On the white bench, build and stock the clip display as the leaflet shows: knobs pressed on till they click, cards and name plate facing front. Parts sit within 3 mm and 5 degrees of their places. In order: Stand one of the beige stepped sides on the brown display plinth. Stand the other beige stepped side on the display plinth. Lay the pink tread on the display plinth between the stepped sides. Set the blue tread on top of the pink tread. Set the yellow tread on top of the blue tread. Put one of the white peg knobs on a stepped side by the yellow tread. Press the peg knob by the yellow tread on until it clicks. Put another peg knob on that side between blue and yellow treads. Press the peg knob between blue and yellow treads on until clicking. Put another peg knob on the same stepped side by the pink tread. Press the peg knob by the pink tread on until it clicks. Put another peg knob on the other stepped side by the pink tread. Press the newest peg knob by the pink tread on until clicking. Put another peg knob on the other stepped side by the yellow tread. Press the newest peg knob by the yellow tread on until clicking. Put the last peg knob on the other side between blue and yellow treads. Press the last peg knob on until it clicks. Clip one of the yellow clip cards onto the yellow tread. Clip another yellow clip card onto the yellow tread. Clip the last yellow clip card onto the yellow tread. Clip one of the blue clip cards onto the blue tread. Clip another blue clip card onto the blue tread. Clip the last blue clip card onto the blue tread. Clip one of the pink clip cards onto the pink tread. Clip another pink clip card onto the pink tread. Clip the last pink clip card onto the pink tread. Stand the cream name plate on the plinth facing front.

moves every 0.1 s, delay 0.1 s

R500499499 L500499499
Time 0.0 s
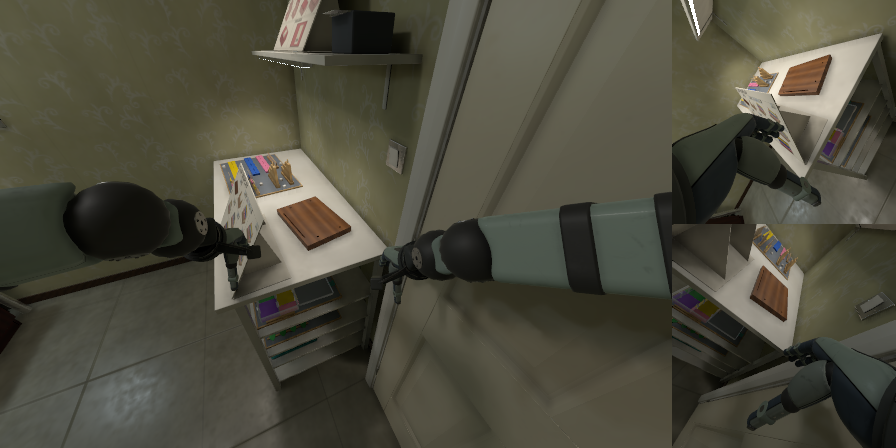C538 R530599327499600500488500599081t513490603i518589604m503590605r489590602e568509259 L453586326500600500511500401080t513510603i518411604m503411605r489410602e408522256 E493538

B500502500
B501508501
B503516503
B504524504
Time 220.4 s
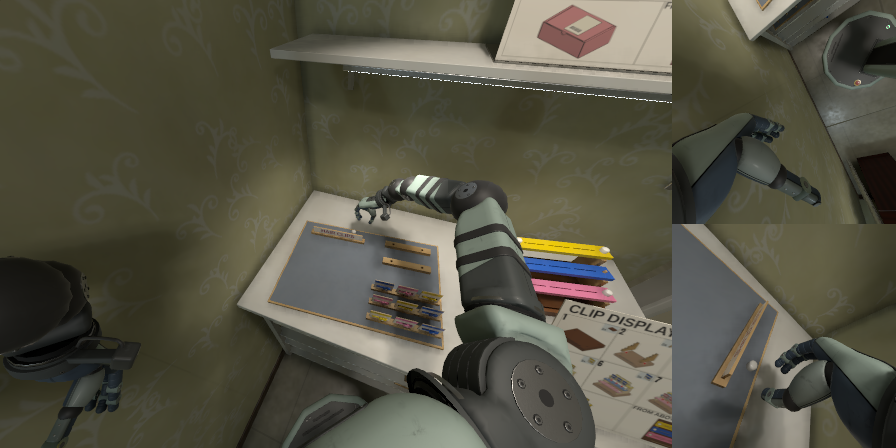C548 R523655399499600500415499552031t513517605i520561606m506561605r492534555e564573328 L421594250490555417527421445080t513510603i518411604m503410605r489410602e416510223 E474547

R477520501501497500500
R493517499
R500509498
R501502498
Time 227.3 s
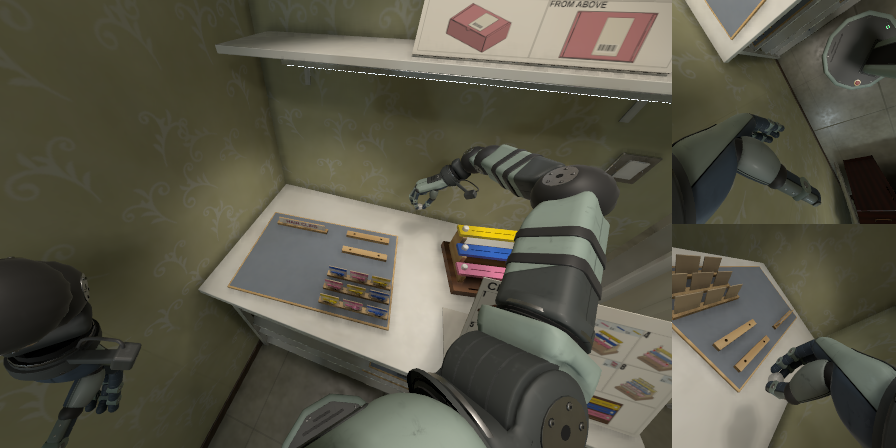C548 R569623386499600501403498525011t513527605i520548605m505552606r492537547e589554313 L422594250490555417527421445080t513510603i518411604m503410605r489410602e417510223 E474547

B451452500
B451451500
B452452500
B453453500
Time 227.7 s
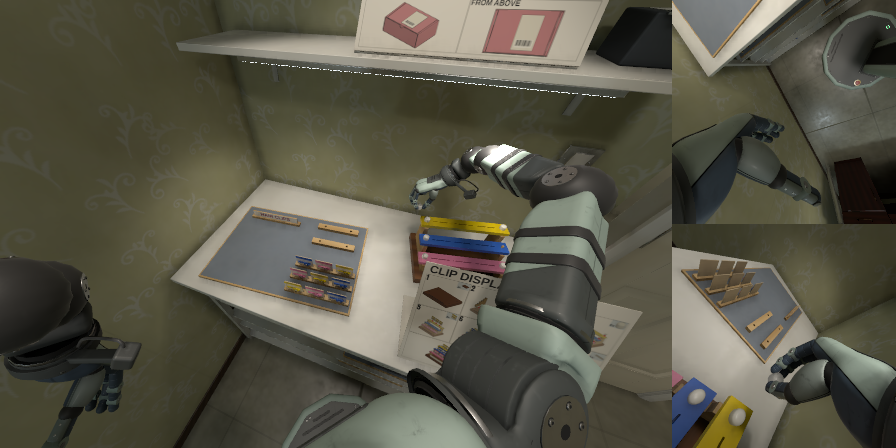C547 R569623386498600501403498525011t513527605i520548605m505552606r492537547e588554313 L421594250490555417527421445080t513510603i518411604m503410605r489410602e415510223 E474547

B454454500
B457457500
B460460500
B463464499
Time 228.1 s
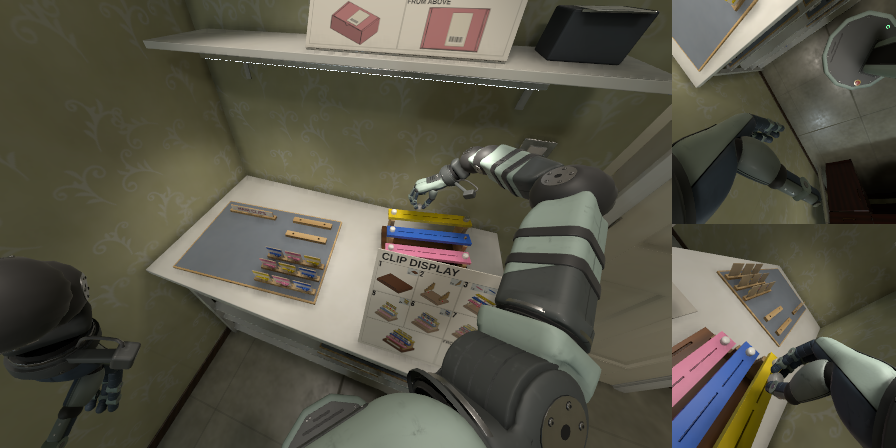C547 R568623386498600501403498525011t513527605i520548605m505552606r492537547e587554313 L421594250490555417527421445080t513510603i518411604m503410605r489410602e415510223 E474547

B467468499
B472472500
B477477500
B482483500
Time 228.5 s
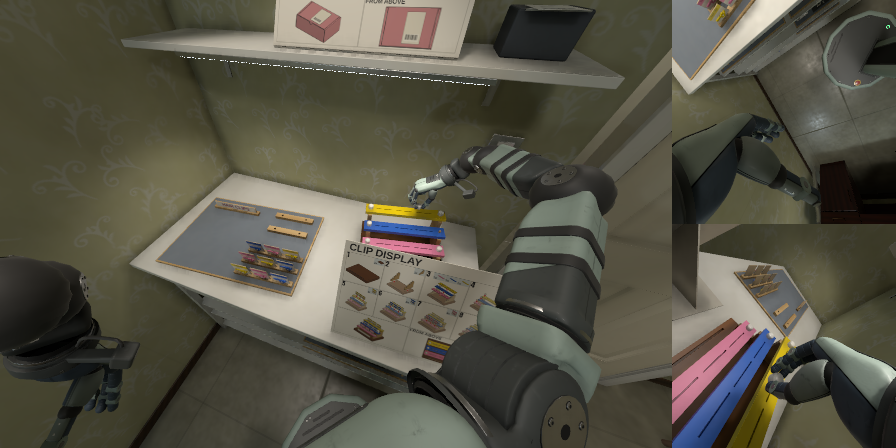C547 R568623386498600501403498525011t513527605i520548605m505552606r492537547e587554314 L421594250490555417527421445080t513510603i518411604m503410605r489410602e415510224 E474547

B489489500
B495494500
hold
hold
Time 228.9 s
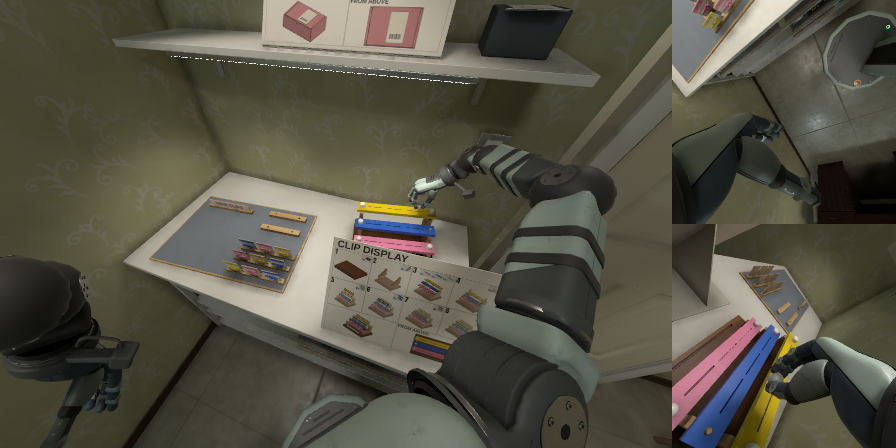C547 R568623386498600501403498525011t513527605i520548605m505552606r492537547e587554314 L421594250490555417527421445080t513510603i518411604m503410605r489410602e415510224 E474547

hold
hold
L502499497
hold
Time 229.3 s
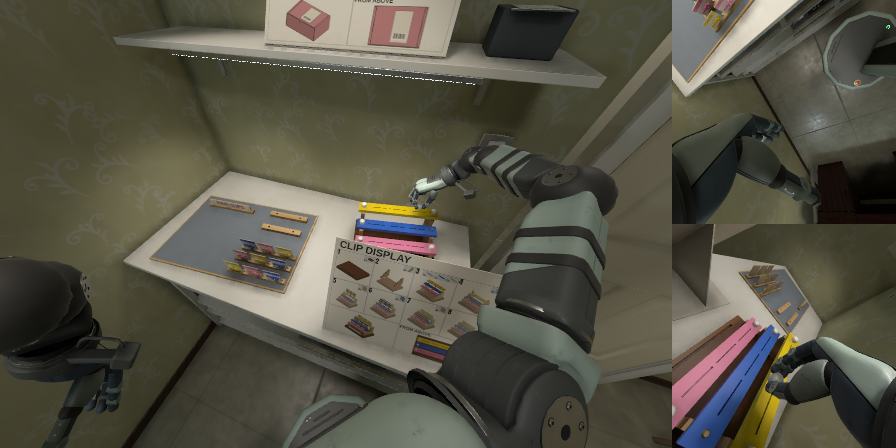C547 R569623386498600501403498525011t513527605i520548605m505552606r492537547e588554313 L421594250490555417527421445080t513510603i518411604m503410605r489410602e416510223 E474547

hold
hold
hold
R501500498
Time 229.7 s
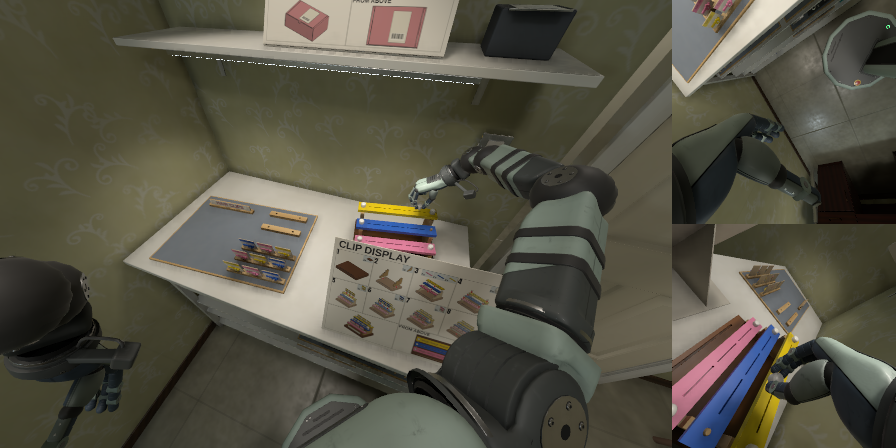C548 R569623386498600501403498525011t513527605i520548605m505552606r492537547e588554313 L421594250490555417527421445080t513510603i518411604m503410605r489410602e416510223 E474547

R508504495500499500500
R517510493500497500500
R525517491500495500500
R529522489500494500500
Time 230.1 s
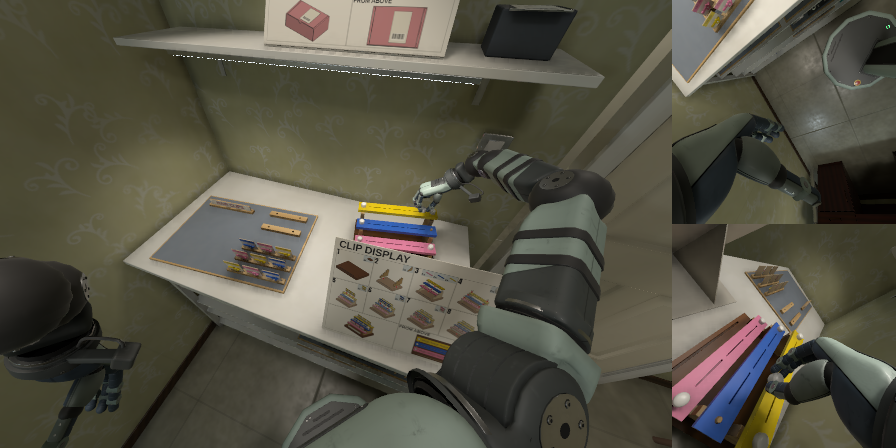C547 R576628384498600501402498520011t513527605i520548605m505552606r492537547e590558313 L421594250490555417527421445080t513510603i518411604m503410605r489410602e416510223 E474547

R527522490500495500500
R521521492500496500500
R510518494
R502513497
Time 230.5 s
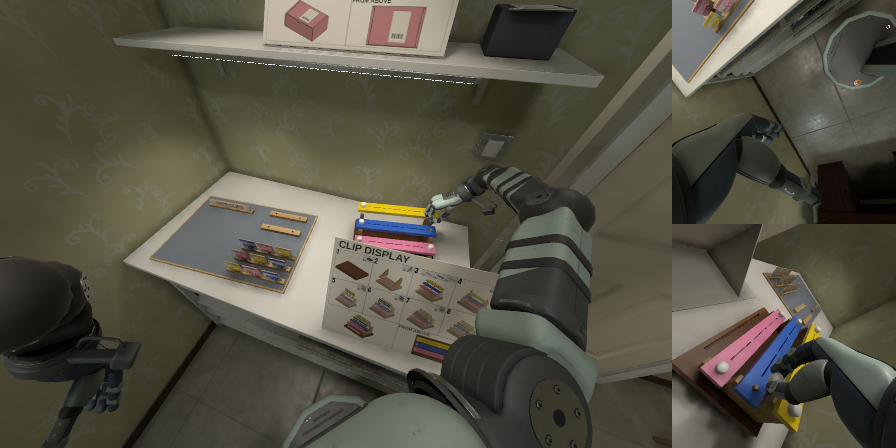C548 R585638381498600500401498514011t513527605i520548605m505552606r492537547e591566314 L421594250490555417527421445080t513510603i518411604m503410605r489410602e416510223 E474547

R499506498
R499501498
hold
hold
hold
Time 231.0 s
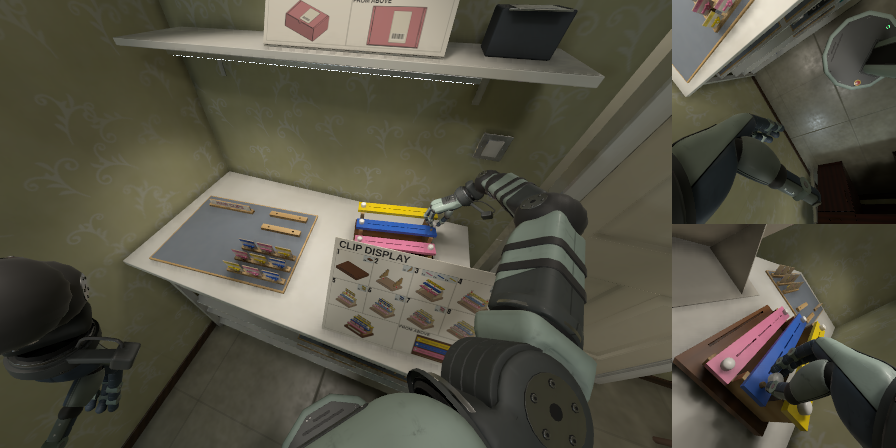C547 R585640381498600500401498515011t513527605i520548605m505552606r492537547e591568314 L421594250490555417527421445080t513510603i518411604m503410605r489410602e416510223 E474547

R499503498501500499500
R499507497
R500508497
R500507498
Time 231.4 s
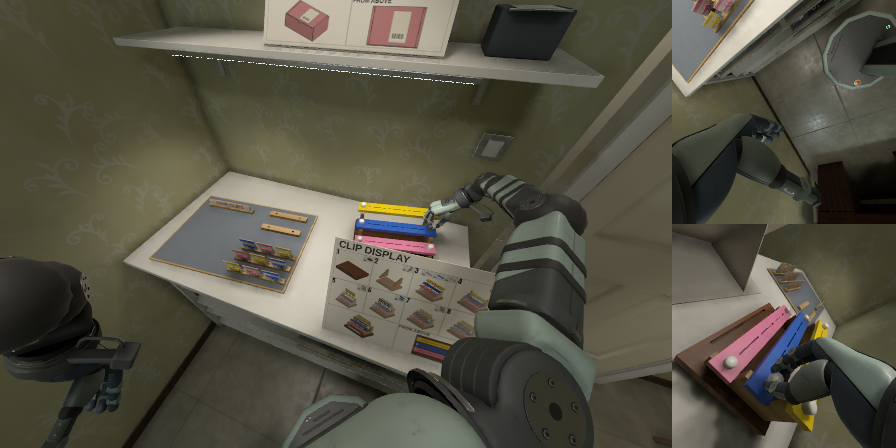C547 R585643381499600501401499515011t513527605i520548605m505552606r492537547e591569315 L421594250490555417527421445080t513510603i518411604m503410605r489410602e416510223 E474547

R499503498501500500500
R499500498
hold
hold
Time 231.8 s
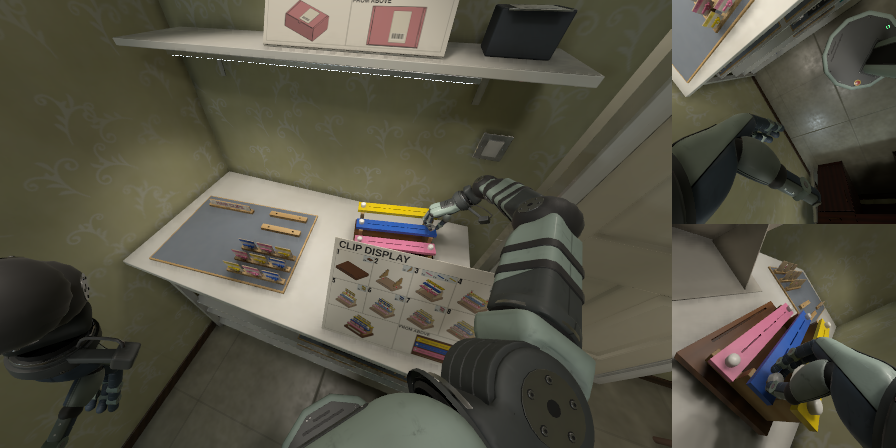C547 R585644381499600502401499515011t513527605i520548605m505552606r492537547e591570315 L421594250490555417527421445080t513510603i518411604m503410605r489410602e416510223 E474547

hold
R500499498
R500500498
hold
R499500498
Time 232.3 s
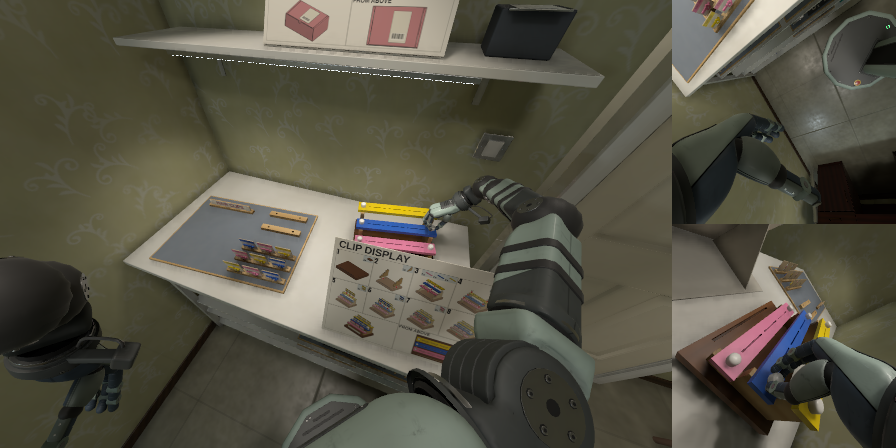C547 R585644381499600502401499515011t513527605i520548605m505552606r492537547e591570315 L421594250490555417527421445080t513510603i518411604m503410605r489410602e416510223 E474547

R499501498
R499501498
R499501498
R499502498
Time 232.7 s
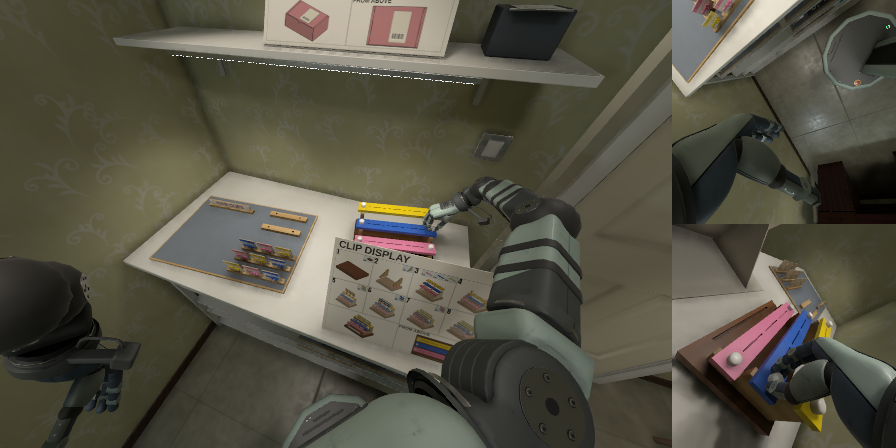C547 R585645381499600502401499515011t513527605i520548605m505552606r492537547e591571315 L421594250490555417527421445080t513510603i518411604m503410605r489410602e416510223 E474547

hold
hold
R500499498
hold
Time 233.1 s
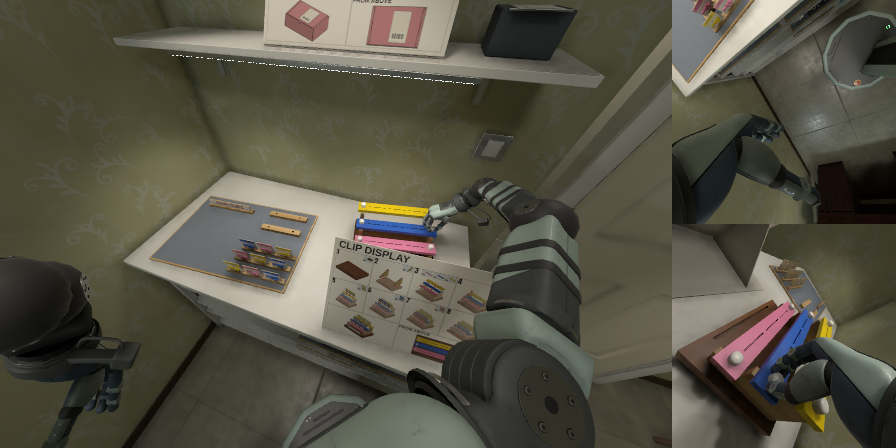C547 R585646381499600502401499515011t513527605i520548605m505552606r492537547e591572315 L421594250490555417527421445080t513510603i518411604m503410605r489410602e416510223 E474547

Rt501510497i498496498
R499499498
hold
Rt501509497i500497499
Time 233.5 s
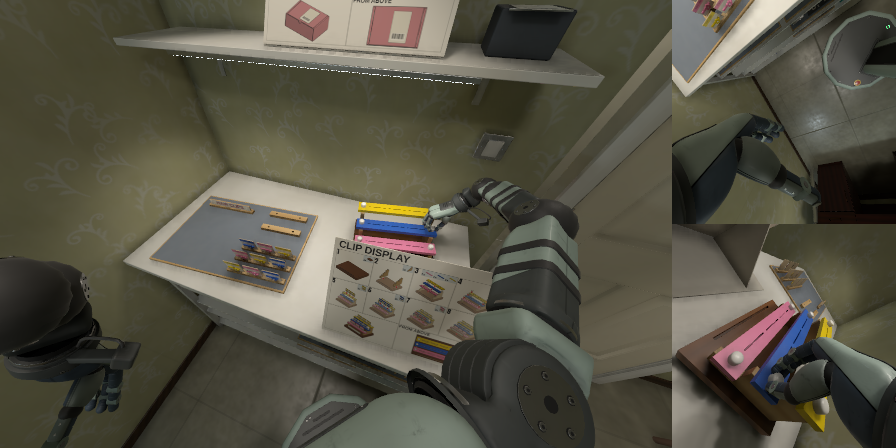C547 R585646381499600502401499515011t513527605i519548605m505552606r492537547e591572315 L421594250490555417527421445080t513510603i518411604m503410605r489410602e416510223 E474547

Rt501508498i500498500m500495498r500499501
hold
Rt500506498m500496498
Rt500502499i500499499m500499499
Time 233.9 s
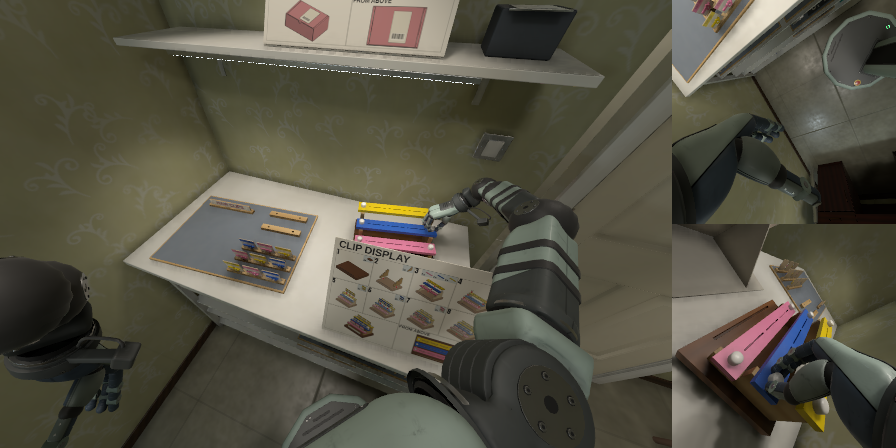C547 R585646381499600502401499515011t514527605i520549606m506552606r492536548e591572315 L421594250490555417527421445080t513510603i518411604m503410605r489410602e416510223 E474547

Rt499500500i500500499m500501500r500501499
Rt500499500
Ri500501500m500501500
Rt500499500i500502500m500501500
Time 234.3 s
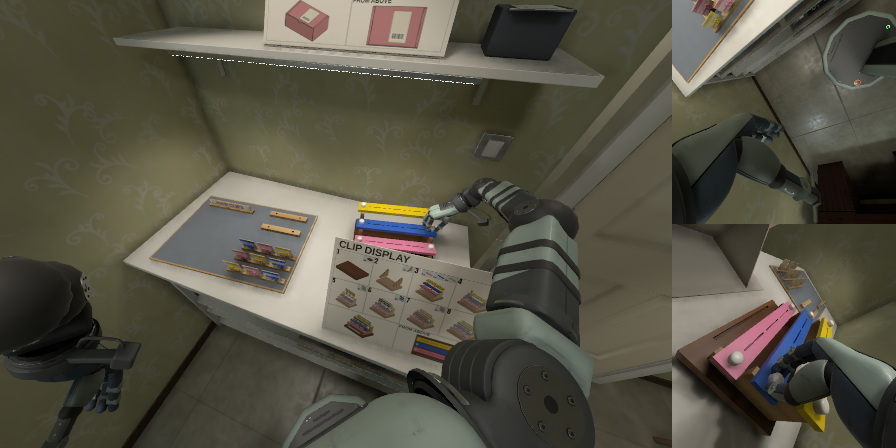C547 R585646381499600502401499515014t513525605i520549605m506554606r492537547e590572315 L421594250490555417527421445080t513510603i518411604m503410605r489410602e416510223 E474547

Rt500497500i500504500m500503500
Rt500494500i500508500m500506500r500499502
Rt500496500m500504500r500498505
Rm500502499r500498505
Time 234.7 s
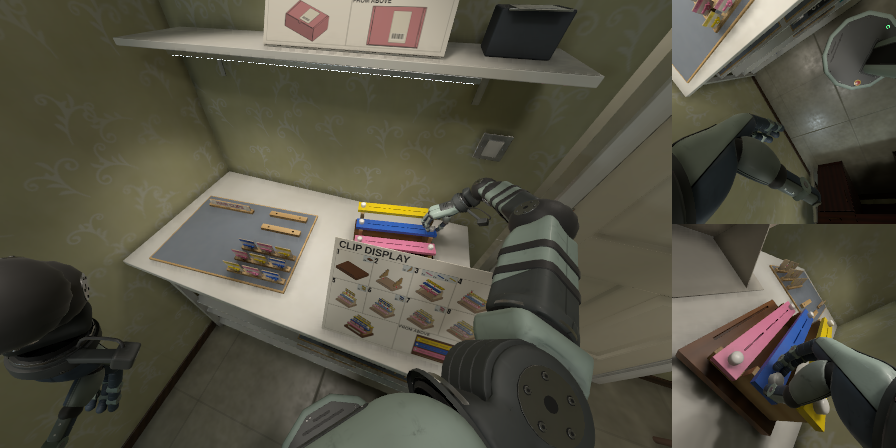C547 R585646381499600502401499515024t513520605i520556605m506558606r492535549e591572315 L421594250490555417527421445080t513510603i518411604m503410605r489410602e416510223 E474547

Rr500498505
Rr500499504
hold
hold
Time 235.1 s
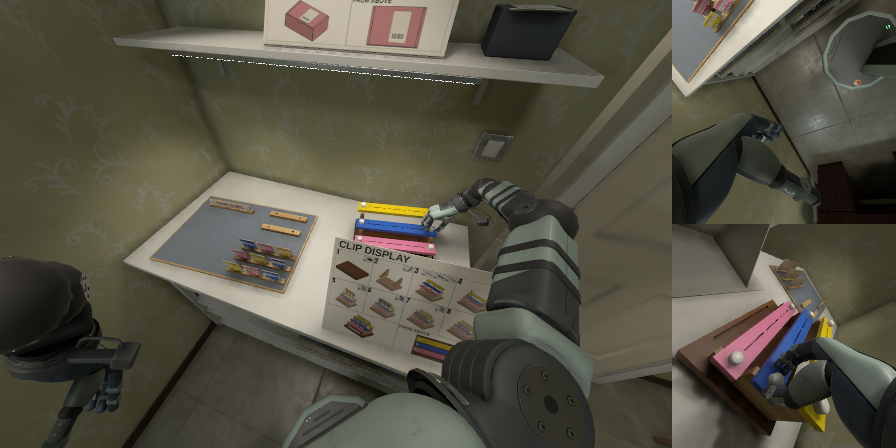C547 R585646381499600502401499515025t513520605i520558605m506558605r492534555e591572315 L421594250490555417527421445080t513510603i518411604m503410605r489410602e416510223 E474547

R499497498r500500501
R497491499
R495485500
R490486501499500500500
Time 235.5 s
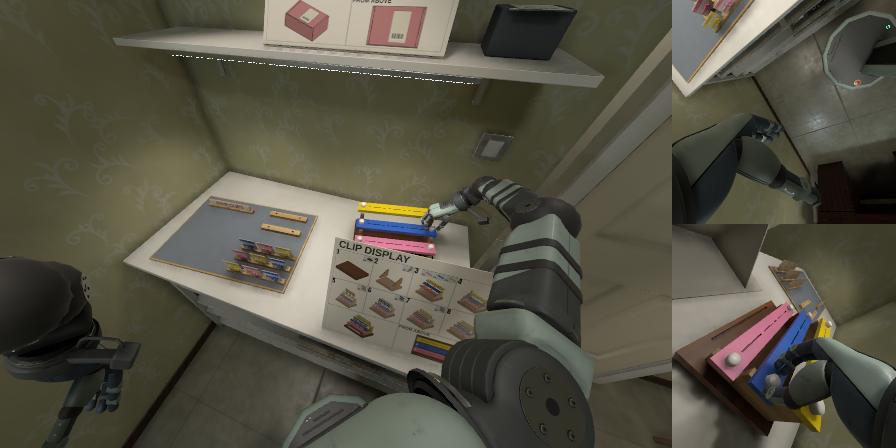C548 R584643382499600502401499514025t513520605i520558605m506558605r492534555e590569315 L421594250490555417527421445080t513510603i518411604m503410605r489410602e416510223 E474547

R487492501
R490497500499500500500
hold
hold
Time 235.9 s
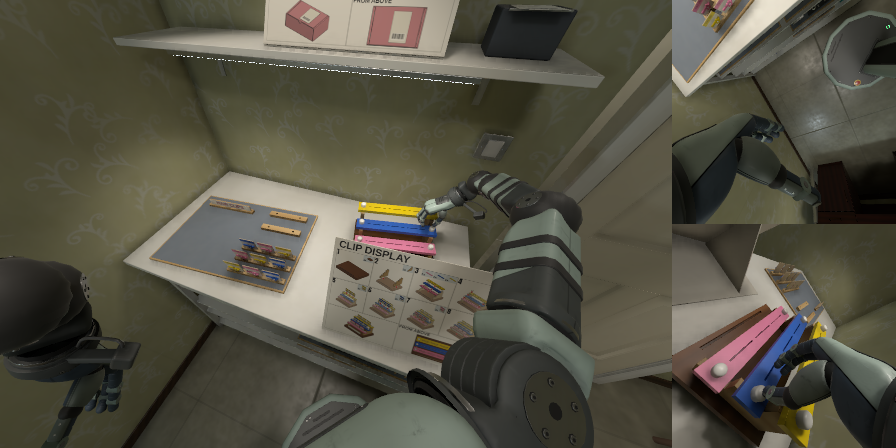C548 R581641382499600500401499515025t513520605i520558605m506558605r492534555e589568316 L421594250490555417527421445080t513510603i518411604m503410605r489410602e416510223 E474547

hold
hold
hold
R499500498
R499503499500500501500
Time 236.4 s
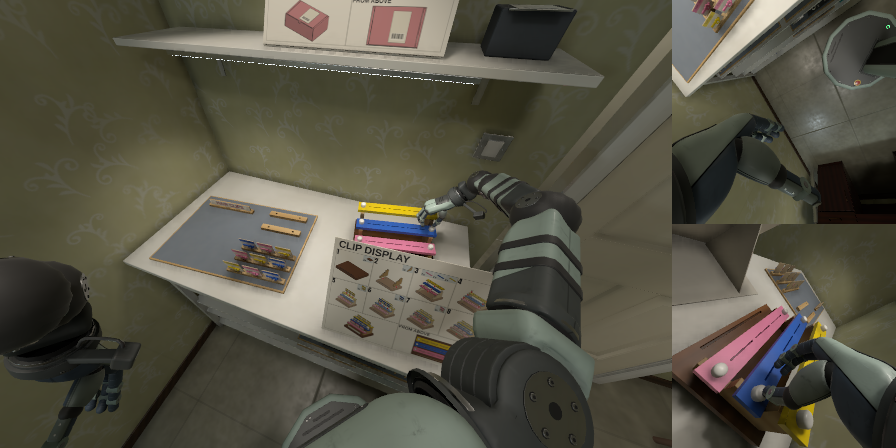C547 R581641382499600500401499515025t513520605i520558605m506558605r492534555e589568316 L421594250490555417527421445080t513510603i518411604m503410605r489410602e416510223 E474547

R499505499
R500506498
R500507497
R499511497t499501499
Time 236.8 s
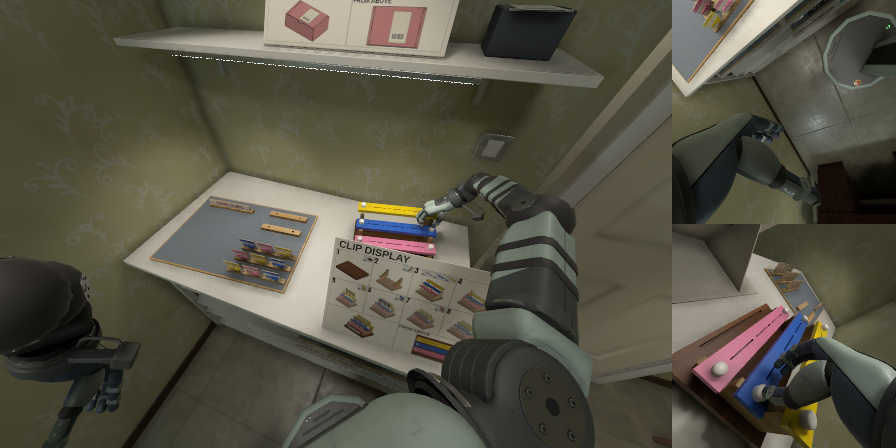C547 R581643383498600501401498515025t514520605i520558605m506558605r492534555e589570317 L421595250490555417527421445080t513510603i518411604m503410605r489410602e416510224 E474547

R499514498
R500516498t499501500
hold
hold
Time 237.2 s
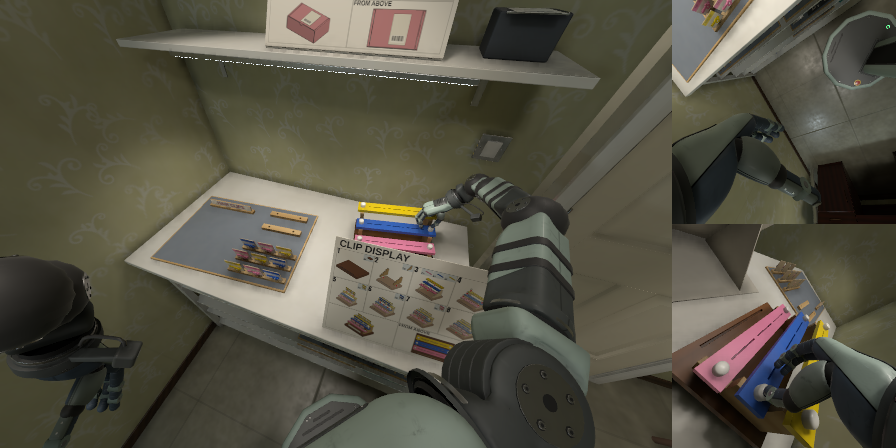C547 R581644385499600501401499515025t513520603i520558605m506558605r492534555e588572319 L421595251490555417527421444080t513510603i518411604m503410605r489410602e417510226 E474547

R501510498
R501505498
R501499498t499501501
R501495497
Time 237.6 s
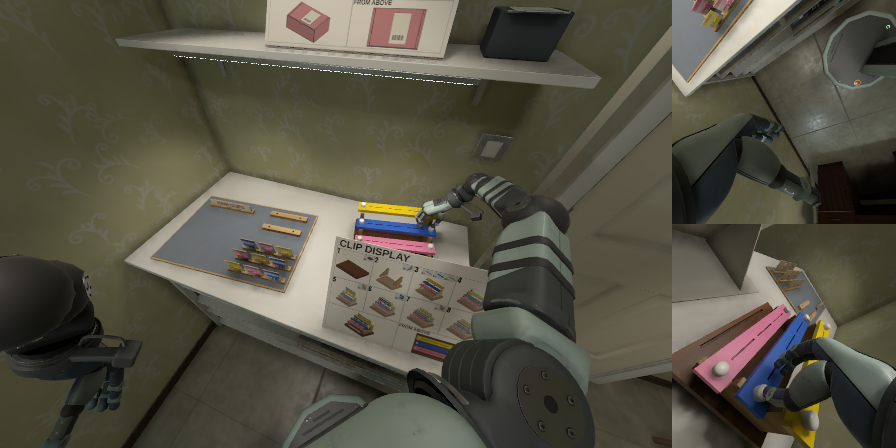C547 R581643383499600500401499515026t513520604i520558605m506558605r492534555e589570317 L421595251490555417527421445080t513510603i518411604m503410605r489410602e416510224 E474547

R500492497
R500491497
R499493497t501500500
hold
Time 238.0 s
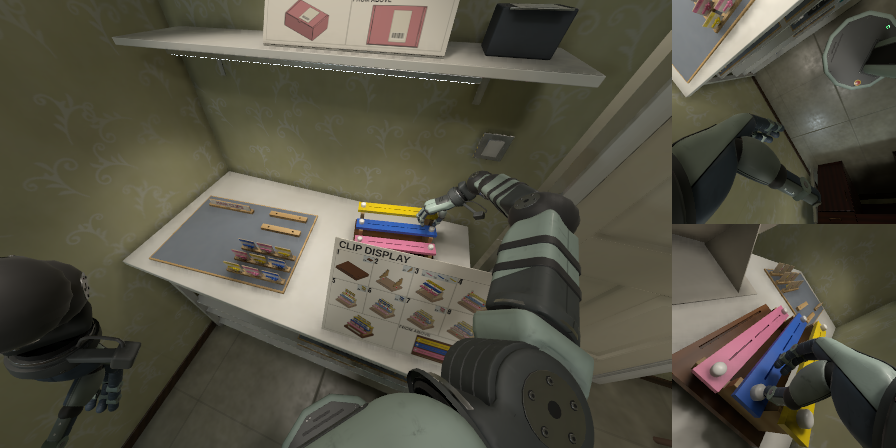C548 R581641383498600500401498515025t512521605i520558605m506558605r492534555e589568316 L421594250490555417527421445080t513510603i518411604m503410605r489410602e416510223 E474547

hold
hold
hold
hold
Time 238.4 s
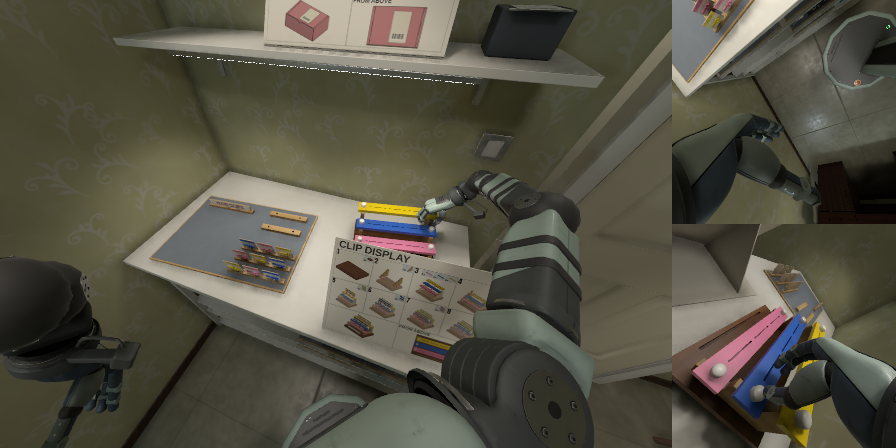C548 R581641383498600500401498515025t513521605i520558605m506558605r492534555e589568316 L421594250490555417527421445080t513510603i518411604m503410605r489410602e416510223 E474547

R499498497
hold
hold
R499502497
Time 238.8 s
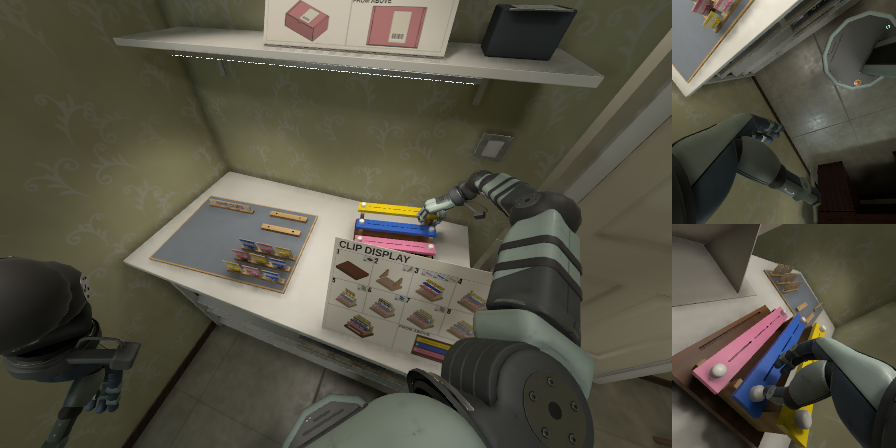C547 R581641382498600500401498515025t513521605i520558605m506558605r492534555e589568316 L421594250490555417527421445080t513510603i518411604m503410605r489410602e416510223 E474547

R499505497501500499500
R500507497
R500506498
R499506498
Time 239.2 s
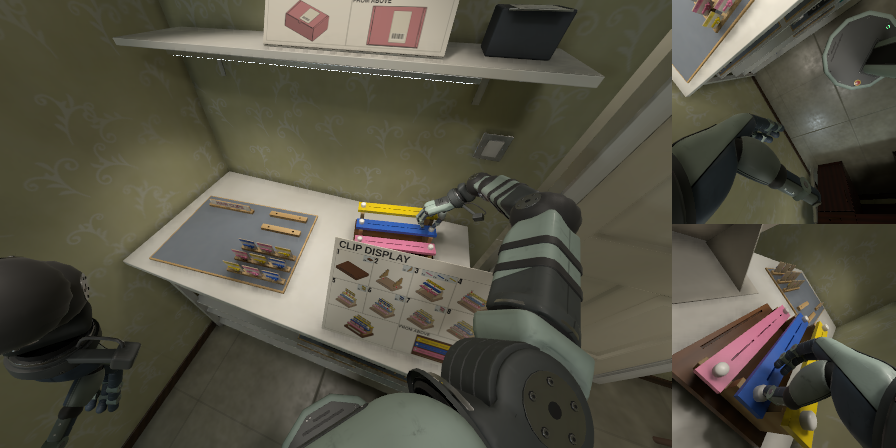C547 R581643382499600501401499515025t513521605i520558605m506558605r492534555e589569316 L421594250490555417527421445080t513510603i518411604m503410605r489410602e416510223 E474547

R499510498
R500515498t499500500
R500519498
R501520498
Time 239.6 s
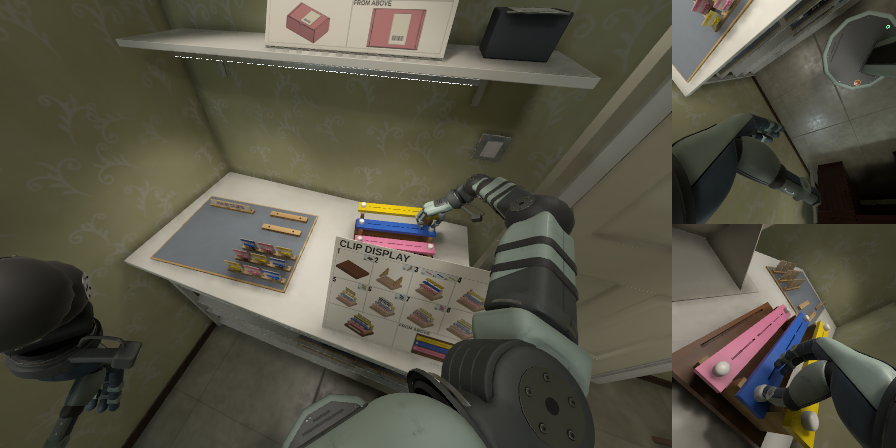C547 R581644384500600502401500515026t513520604i520558605m506558605r492534555e589571319 L421595251490555417527421444080t513510603i518411604m503410605r489410602e417510226 E474547

R501519498
R501512498
R502505498
R502499499t500502501
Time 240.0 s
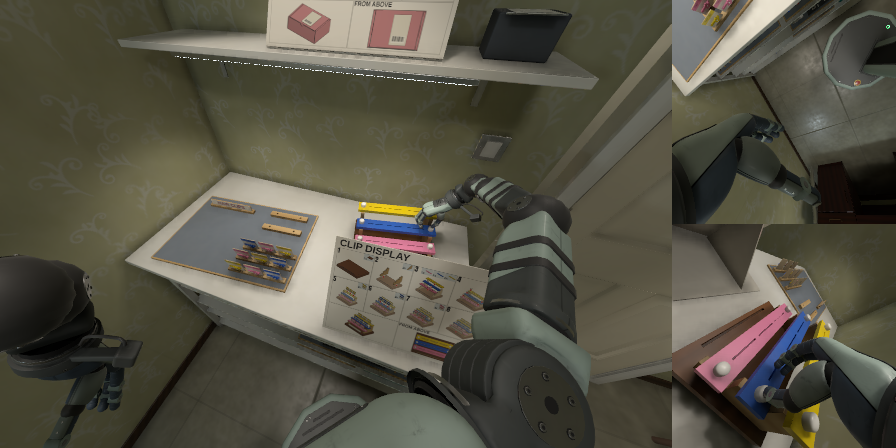C547 R581644384501600502401501515026t512519604i520558605m506558605r492534555e589569318 L421595251490555417527421445080t513510603i518411604m503410605r489410602e417510225 E474547

R501495498
R499492497t498501501
R499491496
R499493496t500499500
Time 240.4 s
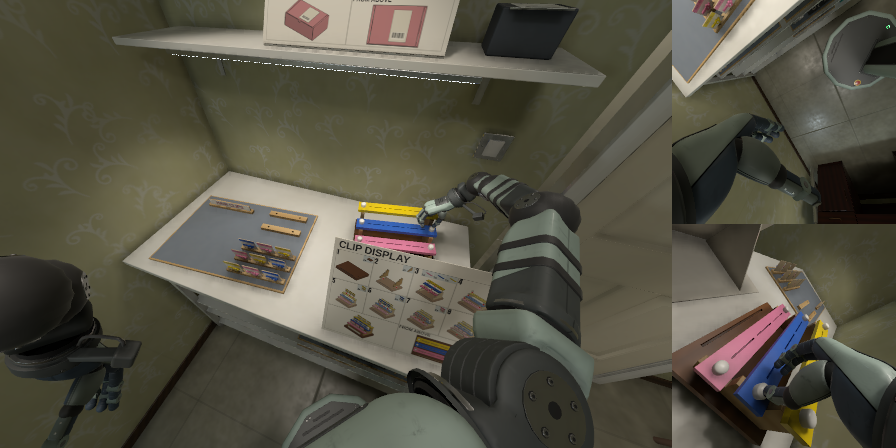C548 R581642382499600501401499515024t512521605i520558605m506558605r492534555e589567315 L421594250490555417527421445080t513510603i518411604m503410605r489410602e416510223 E474547

hold
hold
hold
hold
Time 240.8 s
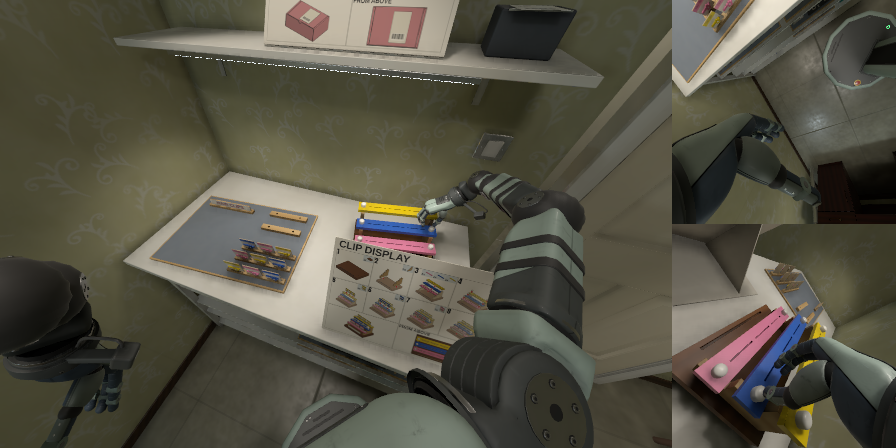C547 R581641382499600501401499515025t512520605i520558605m506558605r492534555e590567315 L421594250490555417527421445080t513510603i518411604m503410605r489410602e416510223 E474547

hold
hold
hold
R492489496500502500500t500503499i500499500m500499500
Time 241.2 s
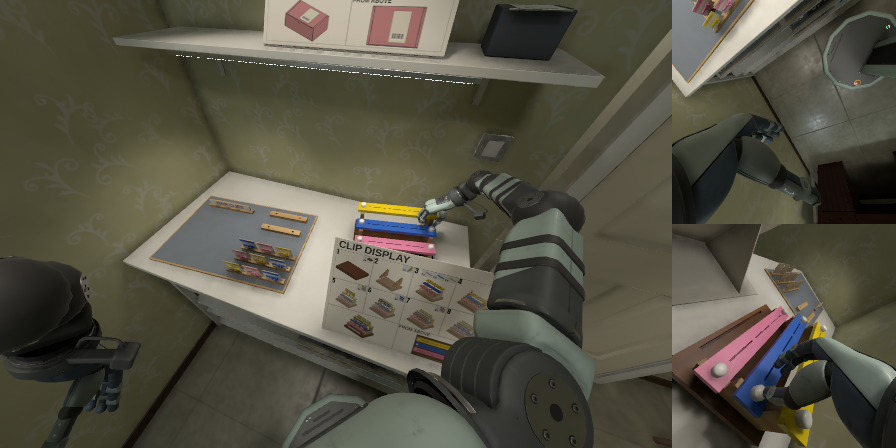C547 R581641382499600501401499515025t512520605i520558605m506558605r492534555e590567315 L421594250490555417527421445080t513510603i518411604m503410605r489410602e416510223 E474547

R484479494500505501500t500506499i500496500m500496500
R470478489500509501500t500505500
R458481484500513501500i500496500m500495500e514473480
R452482482501515501500t500502500i500499500m500499500
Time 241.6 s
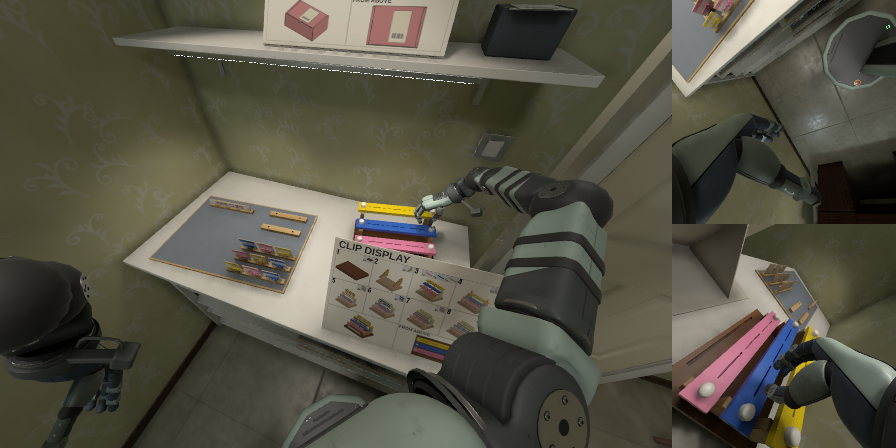C548 R571634379497600501403497525017t512525604i520555605m505555605r492534555e594555308 L421594250490555417527421445080t513510603i518411604m503410605r489410602e416510223 E474547

R451482482501516501500t501500500
R449483483500516501500t500501500m500499500
R449485484500516501500t500505499i499498500m500497500r500500499
R449487484501516501500t499500500i500501500m500501500r500501500
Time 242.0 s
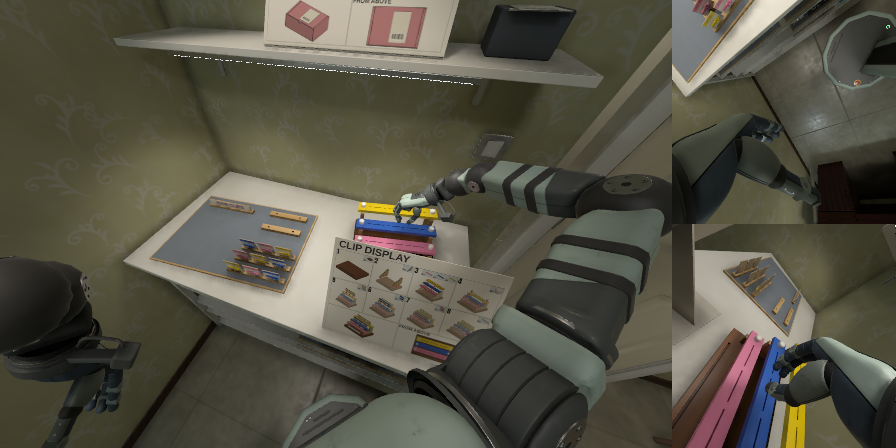C547 R549627373497600502412496547015t513526604i520554605m505553605r492534555e598549303 L421594250490555417527421445080t513510603i518411604m503410605r489410602e416510224 E474547

R447489483501516501500t500499500i500499500m499500500r500500501
R447492483502516502500m500501500r500500501
R447496482502517502500m500499500
R448499483501517501500
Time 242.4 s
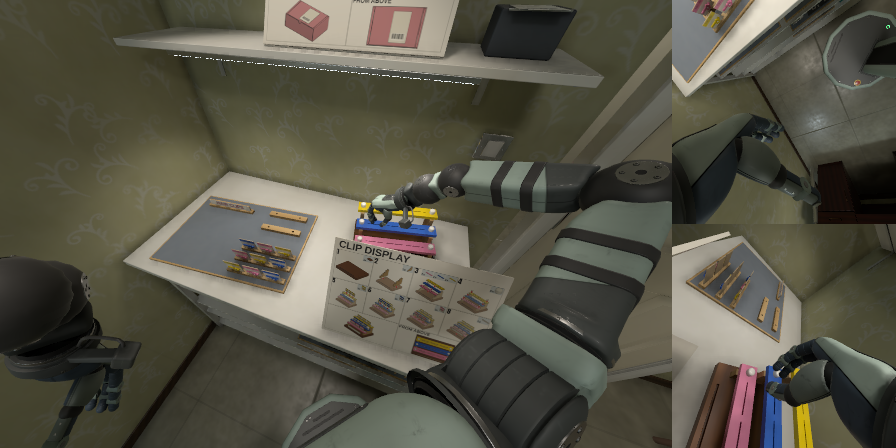C547 R526623366496600504427494568014t513526604i520553605m505553605r492534556e591543306 L421594250490555417527421445080t513510603i518411604m503410605r489410602e416510223 E474547

R447501484501517501500e454482523
R447503484501516502500e445484522
R447505483502516502500e433483520
R447506483502517502500e424486515
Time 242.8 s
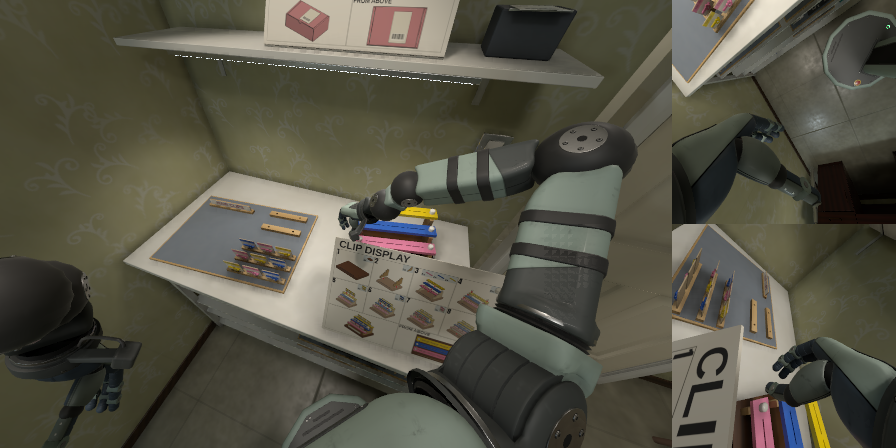C547 R503624359496600506446492584014t513526604i520553605m505553605r492534556e567535315 L421594250490555417527421445080t513510603i518411604m503410605r489410602e416510223 E474547

R448508482501517502500e420493509
R455516484501514502500
R465525488501511501500
R480526493501507501500
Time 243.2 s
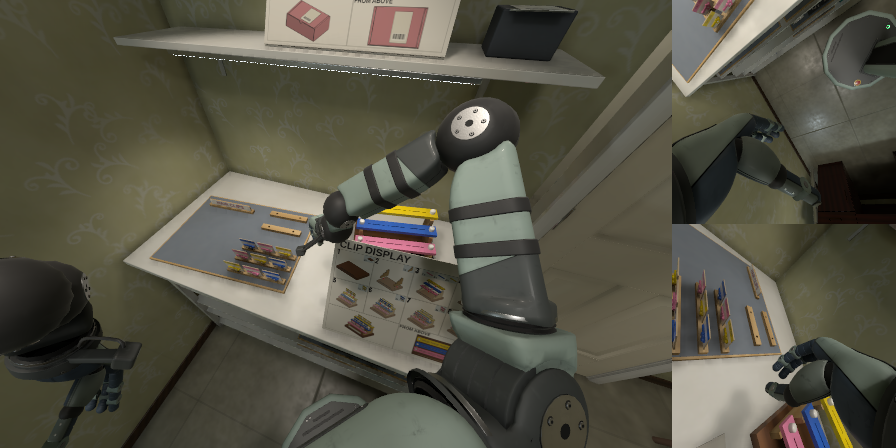C547 R483631352496600509466490594014t513526604i520553605m505552605r492534556e536536318 L422595250490555417527421445080t513510603i518411604m503410605r489410602e417510223 E474547

R493521497
R501512500
hold
hold
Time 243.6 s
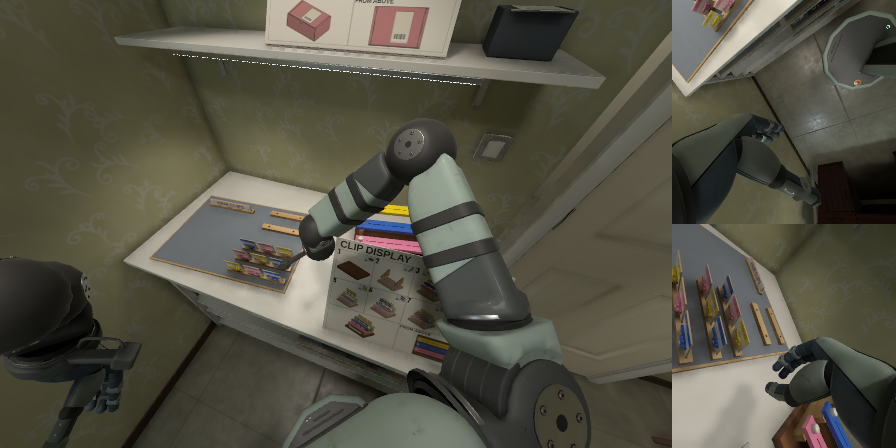C547 R479639351496599510471490595014t513526604i520553605m505552605r492534556e530540319 L422595250490555417527421445080t513510603i518411604m503410605r489410602e417510223 E474547

hold
hold
hold
hold
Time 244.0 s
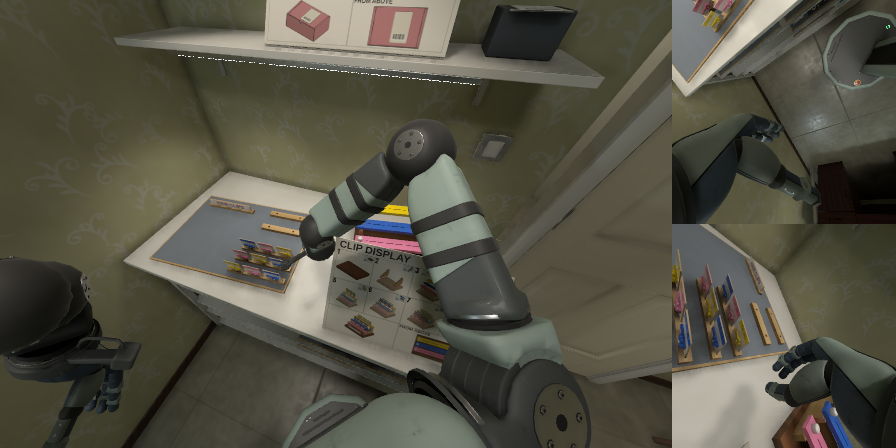C547 R479639351496599510470490595014t513526604i520553605m505552605r492534556e530540320 L422595250490555417527421445080t513510603i518411604m503410605r489410602e417510223 E474547

R502500500
hold
hold
hold
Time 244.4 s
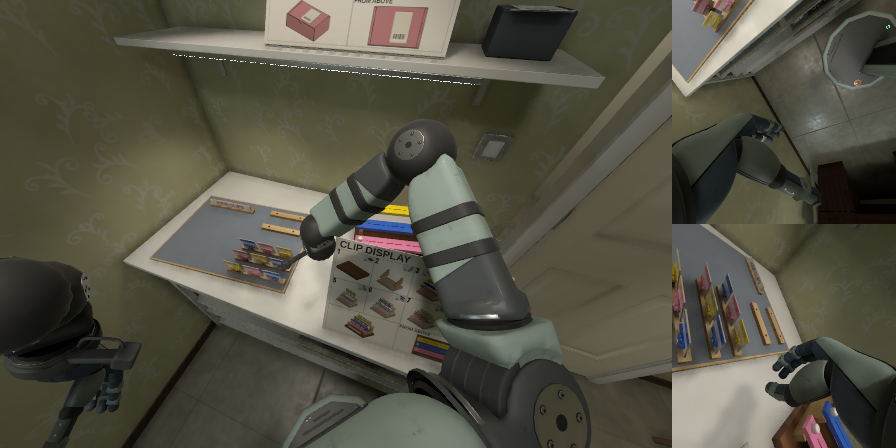C547 R479639352496599510471490595014t513526604i520553605m505552605r492534556e530540320 L422595250490555417527421445080t513510603i518411604m503410605r489410602e416510223 E474547

B501502499
B505511495
B511523488
B516535482
R493500499 B521544478
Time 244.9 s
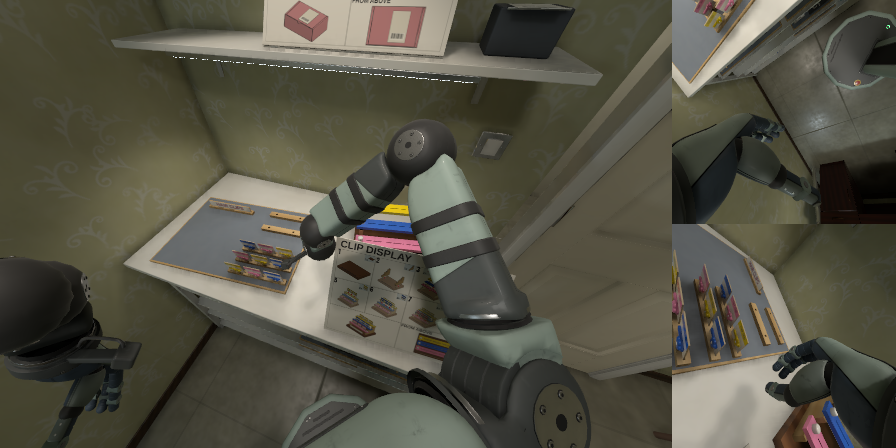C547 R478639352495599510471489595014t513526604i520553605m505552605r492534556e526540320 L420594250489555417528421445080t513510603i518411604m503410605r489410602e411510224 E474547

B524551475
B526554473
B526554473
B524549475
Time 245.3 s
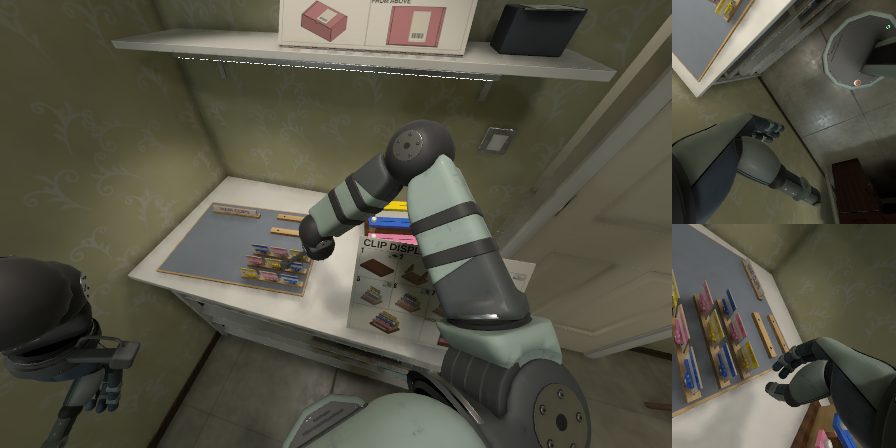C547 R480639352496599510470490595014t513526604i520553605m505552605r492534556e529540320 L422595250490555417527421445080t513510603i518411604m503410605r489410602e414510225 E474547

B521543477
B516533483
B510523489
B504510495
